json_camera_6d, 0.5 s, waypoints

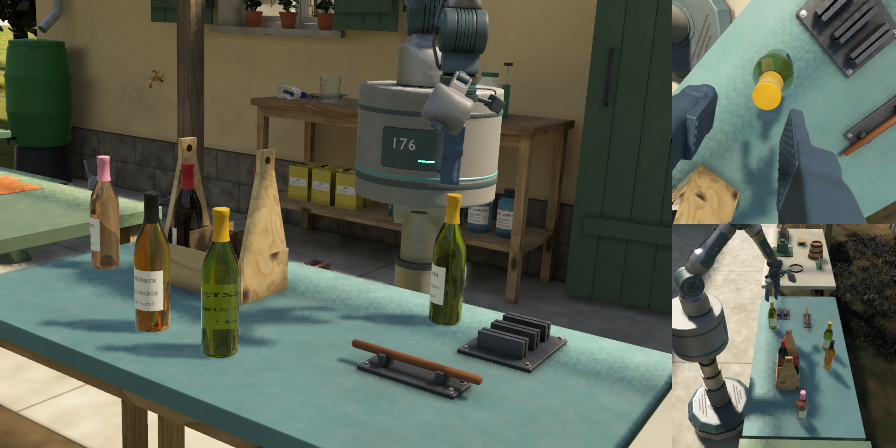R 199 -82 1412, -6 97 24, -10 23 -97, 52. Base. Camera 514, 4 -97 -23
{"arm": {"position": [0.199, -0.082, 1.412], "rotation": [0.994, 0.076, -0.080, -0.095, 0.234, -0.968], "gripper": 0.052}, "base": [0.000, 0.000, 0.000]}

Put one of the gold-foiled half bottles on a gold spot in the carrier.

{"arm": {"position": [0.213, -0.078, 1.408], "rotation": [0.994, 0.068, -0.082, -0.096, 0.230, -0.968], "gripper": 0.052}, "base": [0.000, 0.000, 0.000]}
